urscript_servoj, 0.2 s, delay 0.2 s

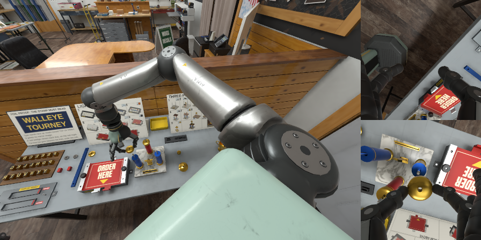R joints 99 11 -113 84 -72 21 80, 516 -34 222, -18 2 -98, 14 99 0, 36, tips 0 -29 145, 23 84 142, 0 25 146, -23 84 142. L joints 115 75 -127 115 -76 0 -49, 421 422 223, 0 0 -100, 100 4 0, 56, tips 0 37 145, 23 -95 136, 0 -36 147, -23 -95 136. Torso joints 909. Base. Camera 116 -47 783, 51 -42 -75, -63 -77 0
servoj([1.7318, 0.1858, -1.9663, 1.4577, -1.2564, 0.3693, 1.4048]) # right
rq_move(182) # right
set_thumb([0.000, -0.029, 0.145]) # right
set_index([0.023, 0.084, 0.142]) # right
set_middle([0.000, 0.025, 0.146]) # right
set_ring([-0.023, 0.084, 0.142]) # right
servoj([2.0031, 1.3055, -2.2117, 2.0081, -1.3206, 0.0063, -0.8631]) # left
rq_move(143) # left
set_thumb([0.000, 0.037, 0.145]) # left
set_index([0.023, -0.095, 0.136]) # left
set_middle([0.000, -0.036, 0.147]) # left
set_ring([-0.023, -0.095, 0.136]) # left
set_torso([0.909])
set_base([0.000, 0.000, 0.0000])

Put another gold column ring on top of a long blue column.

servoj([1.7101, 0.2034, -1.9543, 1.5155, -1.2533, 0.3405, 1.4449]) # right
rq_move(212) # right
set_thumb([0.000, -0.023, 0.144]) # right
set_middle([0.000, 0.018, 0.144]) # right
set_ring([-0.023, 0.083, 0.143]) # right
rq_move(142) # left
set_index([0.023, -0.099, 0.132]) # left
set_middle([0.000, -0.035, 0.147]) # left
set_ring([-0.023, -0.099, 0.132]) # left
set_base([0.000, 0.000, -0.0005])
